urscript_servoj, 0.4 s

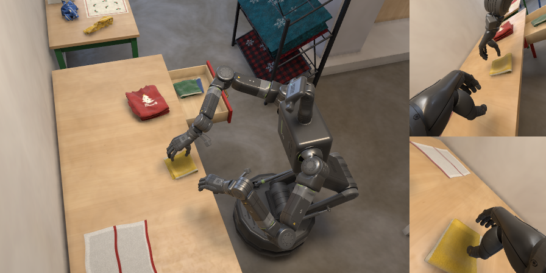R joints 110 26 -101 91 61 -57 62, 633 -40 874, 12 3 -99, 96 27 12, 62, tips 15 8 124, 21 85 125, 4 86 125, -13 86 122, -27 89 109. L joints 57 43 -18 115 70 -84 1, 525 192 932, 18 -17 -97, -72 65 -24, 39, tips 15 -19 124, 21 -74 126, 4 -74 126, -13 -74 122, -28 -77 110. Torso joints 173. Base. Camera 780 1009 2383, -15 -60 -78, -98 17 6
servoj([1.9222, 0.4575, -1.7665, 1.5911, 1.0580, -0.9899, 1.0784]) # right
rq_move(90) # right
set_thumb([0.015, 0.008, 0.124]) # right
set_index([0.021, 0.085, 0.125]) # right
set_middle([0.004, 0.086, 0.125]) # right
set_ring([-0.013, 0.086, 0.122]) # right
set_little([-0.027, 0.089, 0.109]) # right
servoj([0.9956, 0.7482, -0.3203, 2.0027, 1.2180, -1.4593, 0.0228]) # left
rq_move(150) # left
set_thumb([0.015, -0.019, 0.124]) # left
set_index([0.021, -0.074, 0.126]) # left
set_middle([0.004, -0.074, 0.126]) # left
set_ring([-0.013, -0.074, 0.122]) # left
set_little([-0.028, -0.077, 0.110]) # left
set_torso([0.173])
set_base([0.000, 0.000, 0.0000])

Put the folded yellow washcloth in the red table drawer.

servoj([1.8836, 0.6323, -1.7915, 1.9868, 0.6403, -1.0585, 1.4232]) # right
rq_move(69) # right
set_thumb([0.015, 0.005, 0.124]) # right
set_index([0.021, 0.089, 0.125]) # right
set_middle([0.004, 0.089, 0.125]) # right
set_ring([-0.013, 0.089, 0.122]) # right
set_little([-0.028, 0.092, 0.108]) # right
servoj([0.9910, 0.7478, -0.3218, 2.0011, 1.2156, -1.4562, 0.0203]) # left
set_thumb([0.015, -0.020, 0.124]) # left
set_index([0.021, -0.073, 0.125]) # left
set_torso([0.174])
set_base([0.000, 0.000, -0.0001])
